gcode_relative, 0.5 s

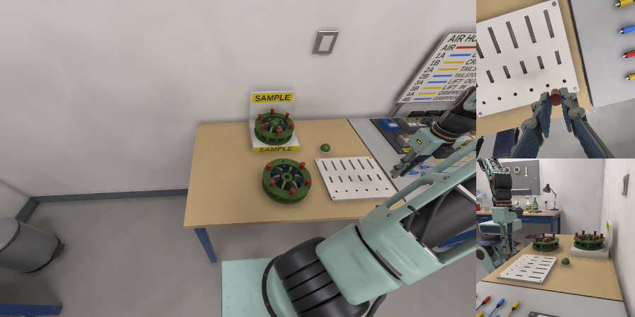R 352 -478 930, 0 -1 -100, -1 -100 1, 17. Base. Camera -3 130 1463, 65 -4 -76, -6 -100 0

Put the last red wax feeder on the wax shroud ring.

G91 G1 X38.2 Y118.6 Z17.1 A0.0 B0.0 C0.0 S0.0
